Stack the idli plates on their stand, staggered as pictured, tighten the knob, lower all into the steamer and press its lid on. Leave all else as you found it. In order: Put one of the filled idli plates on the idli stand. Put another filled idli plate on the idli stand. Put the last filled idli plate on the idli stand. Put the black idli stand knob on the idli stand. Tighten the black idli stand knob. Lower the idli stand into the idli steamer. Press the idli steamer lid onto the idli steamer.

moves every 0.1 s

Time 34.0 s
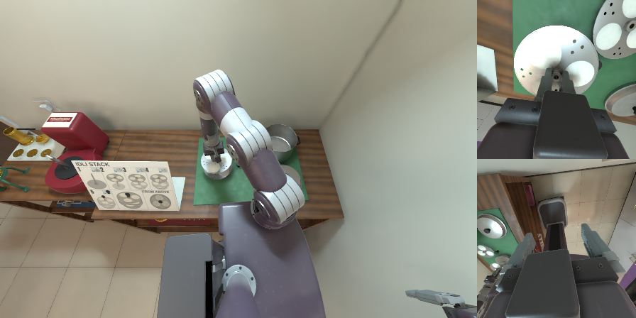C561 R600623218499600500508500400094e545531194 L471699361500600500599500515020e484576342 E585560

L500524499
L500518499
L501511499
L501506499
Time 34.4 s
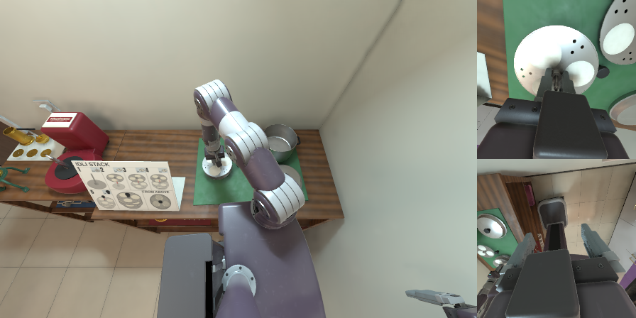C561 R600622217499600500508500400094e546531194 L471708361500600500599500516020e482583344 E585560

L501502499
hold
hold
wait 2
L501498498
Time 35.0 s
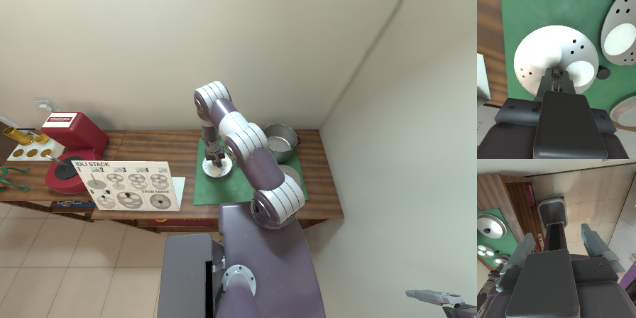C561 R600622217499600500508500400094e546531194 L471709361500600500599500515020e482584345 E585560

hold
hold
hold
L501499499500500500513
hold
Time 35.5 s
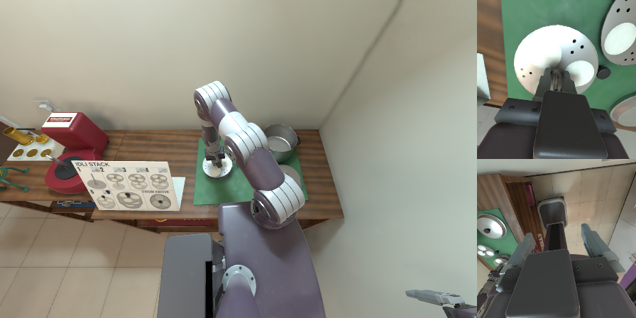C561 R600622217499600500508500400094e546531194 L471709361500600500599500515033e482584345 E585560

hold
hold
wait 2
L501492499
L501483499
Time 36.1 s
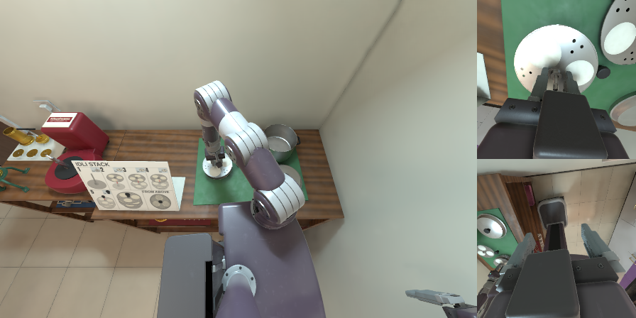C561 R600622217499600500508500400094e546531194 L471708361500600500599500515033e482583344 E585560

L501470500
L503463502
L509469507
L516482514
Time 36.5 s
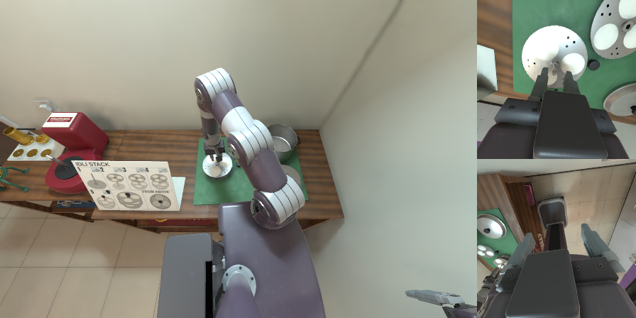C561 R600623218500600500508500400094e546531194 L473695363500600501599500516033e486572342 E585560

L526499524
L533511532500499500500
L537517535
L538518536
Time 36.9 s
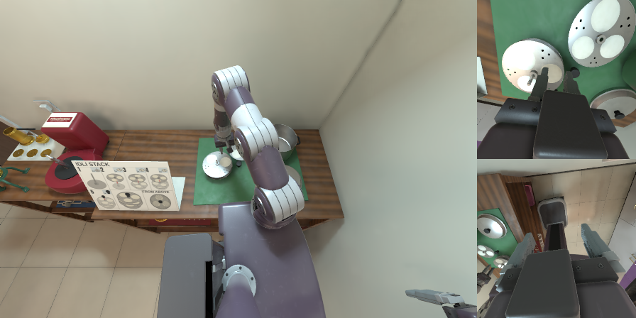C561 R600622218500600500508500400094e545531194 L483697373500600500599500516033e496576350 E585560

L539519535
L538519535
L535520532
L529520527501499499500
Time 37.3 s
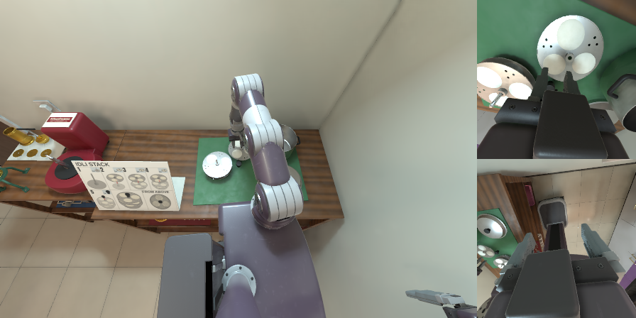C561 R600623217499600500508500400094e545531194 L500706389499600499599501516033e508588358 E585560

L518517516
L508512507
L503506501
L501502500
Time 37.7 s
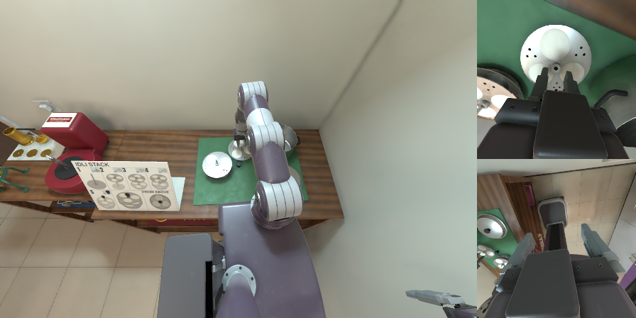C561 R600623217499600500508500400094e545531193 L505712394500600500598500517033e511594360 E585560

hold
hold
hold
hold
L499504499
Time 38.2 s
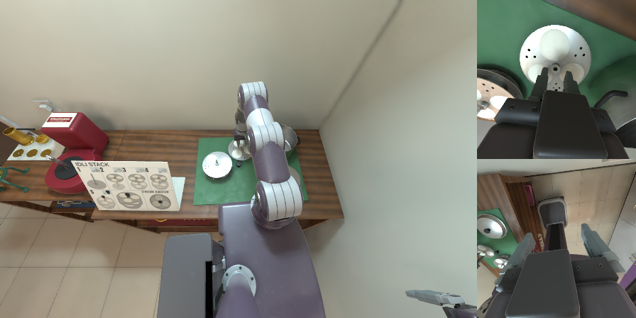C561 R600623217499600500508500400094e545531193 L505713394500600500598500517033e511594360 E585560

L499510498
L500515498
L500517499
L500514499
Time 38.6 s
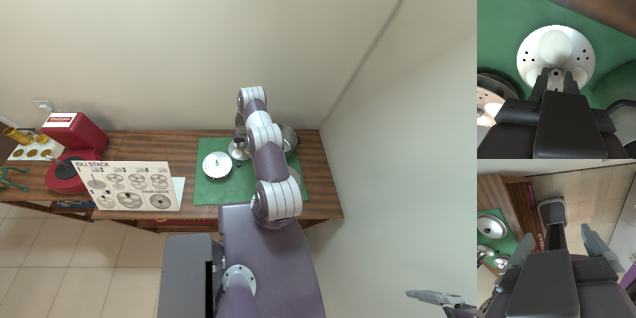C561 R600623217499600500508500400094e545531194 L505719394500600500598500517033e511600361 E585560

L500508500
L500503499
hold
hold
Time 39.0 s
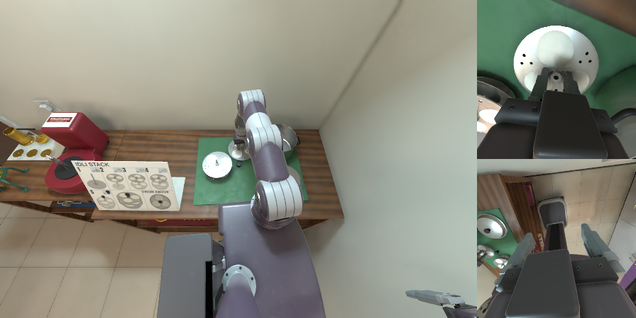C561 R600623217499600500508500400094e545531193 L505721394500600500598500517033e511603361 E585560

L501499499500500500467
hold
hold
hold
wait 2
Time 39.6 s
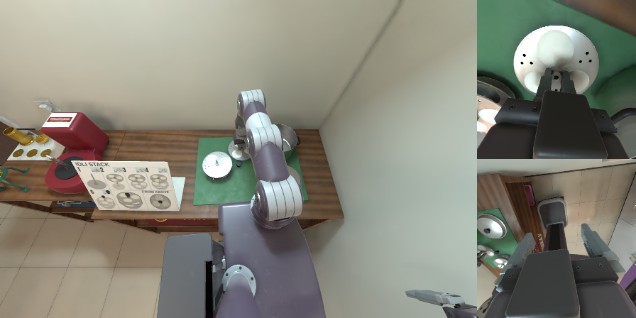C561 R600623217499600500508500400094e545531194 L505721394500600500598500517021e511603361 E585560

L498496500
L495493500
L495488500
L496482499500502500500
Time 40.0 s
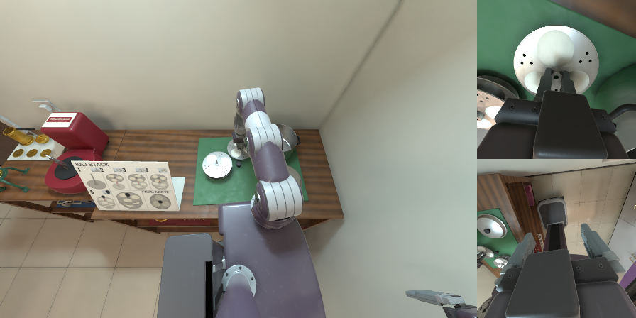C561 R600623217499600500508500400094e545531193 L504718394500600500599500517021e510601360 E585560

L496470497500506500500
L494460494500510500500
L489455488500513501500
L483455482500514501500
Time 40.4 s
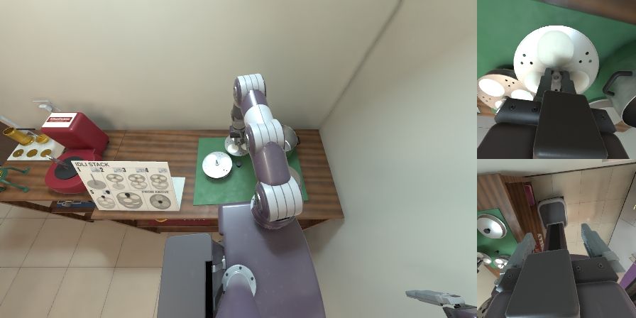C561 R600623217499600499508500400094e545531193 L500702391500600501600500501021e508586357 E585560

L476460475499515500500
L471468468499515500500
L467476464499513500500
L465482463499511500500
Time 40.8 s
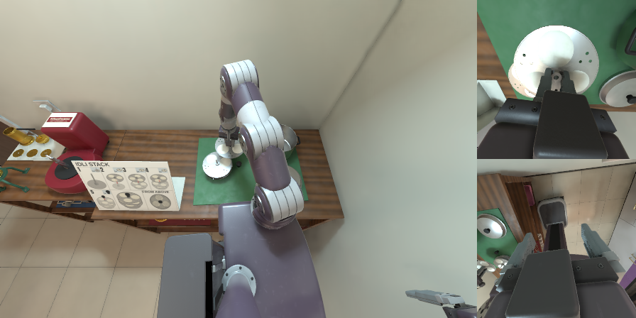C561 R600623217499600500508500400094e545531194 L488690378500600501598500481021e500572349 E585560

L464487462499511500500
L464491462499511501500
L469497466499512501500
L476503473499512501500
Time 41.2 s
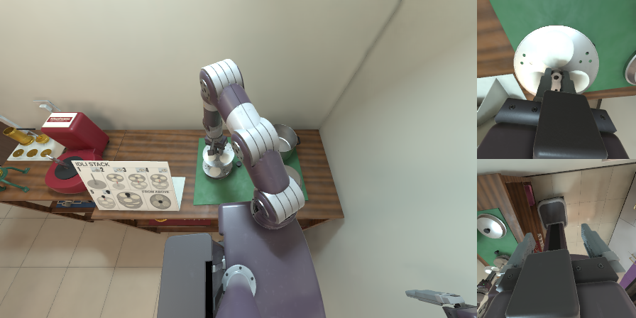C561 R600622217499600500508500400094e546531194 L475687365501600500594500467021e490567340 E585560

L486506483500510501500
L494505493500506500500
L499503498
L500501499
